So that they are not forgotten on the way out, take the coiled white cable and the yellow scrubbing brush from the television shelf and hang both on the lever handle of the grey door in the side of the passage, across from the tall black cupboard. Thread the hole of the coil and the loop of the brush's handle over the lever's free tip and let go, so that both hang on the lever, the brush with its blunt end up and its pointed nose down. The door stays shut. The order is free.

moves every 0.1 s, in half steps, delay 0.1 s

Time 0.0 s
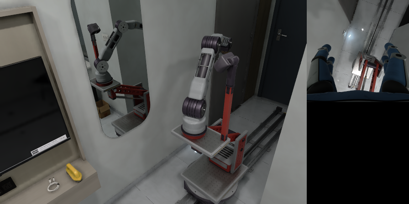C531 R638695699513594531589503454126t518426647i518574647m482574647r482426647e582614601

hold
R472508500496492496500t500504500i500496500m500496500r500504500
R428518502491480491500t500507500i500493500m500493500r500507500
R396526504487470487500t500510500i500490500m500490500r500510500
R390528503487466485500t500510500i500490500m500490500r500510500
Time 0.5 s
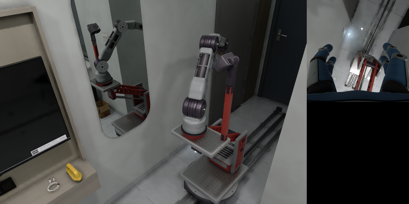C531 R626698700514595528594496465117t518434647i518566647m482566647r482434647e576612601

R388528501487466485500t500508500i500490500m500490500r500510500
R390526497487466485500t500506500i500490500m500490500r500510500
R394524493487466485500t500505500i500496500m500496500r500504500
R396524490489466487500t500505500i500496500m500496500r500504500
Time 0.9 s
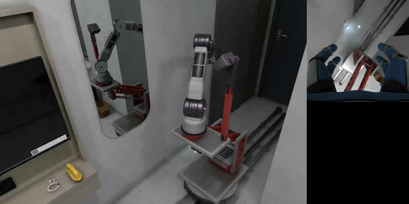C531 R603704699519595523598483490096t518443647i518555647m482555647r482445647e565608601

R397524488489466487500t500500501i500493500m500493500r500507500
R401524484489466485500t500511501i500475499m500475499r500524499
R403524482491464485500t500499500i500500499m500500499r500500499
R407520478491464487500t500500499i500505500m500505500r500495500
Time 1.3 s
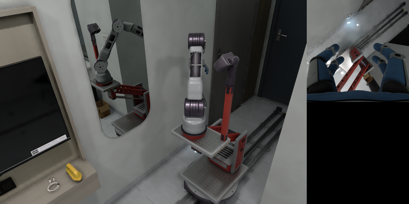C531 R582709695524595522595473516075t518450648i518541647m482541647r482459647e556606599

R409520476491464487500i500512500m500512500r500488500
R411520476493464486500t500500499i500506500m500506500
R413520475493464486500
R416520471493464488500
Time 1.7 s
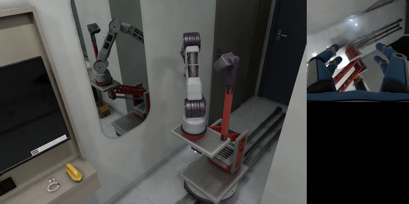C531 R564713690528593523584465541090t518447647i518552647m482552647r482448647e547604596

R418518469493464488500
R420516469495464488500
R422516469495464488500
R424518465495464488500
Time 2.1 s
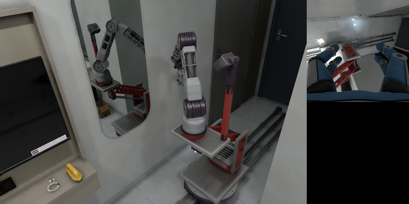C531 R547716684530591527567460562090t518447647i518553647m482553647r482447647e540602592

R426518465495462488500
R428516463495462488500
R430516464495462488500
R430516462495464490500
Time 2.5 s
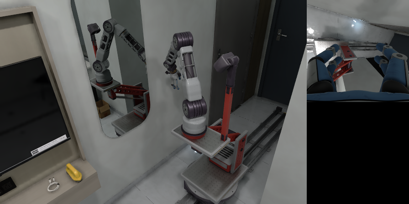C531 R532720676531590532543457579090t518447647i518553647m482553647r482447647e534601589

R432516462497464490500
R434516460497462490500
R436516460497462488500
R438516458497462490500
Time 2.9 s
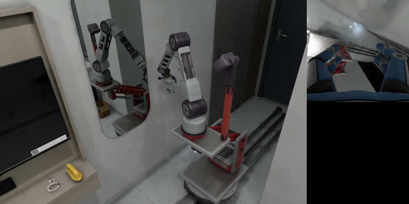C531 R519723668529588538517456588090t518447647i518553647m482553647r482447647e529600585

R438516458497462490500
R441516456497462490500
R439516456497462490500
R441516456497462490500
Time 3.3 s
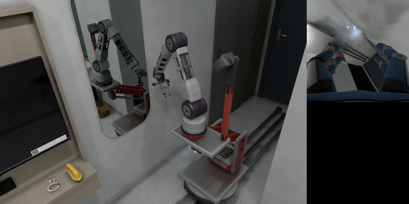C531 R506726659524587544489458590090t518447647i518553647m482553647r482447647e524600581

R443516456497462490500
R445516454499462492500
R445516454499462492500
R445518452499462490500
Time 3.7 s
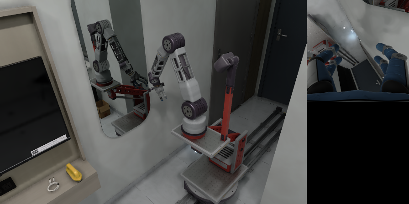C531 R494730650518585549462460584090t518447647i518553647m482553647r482447647e519600577

R445518452499462490500
R447516451497462492500
R447516453497462492500
R447518451499462492500
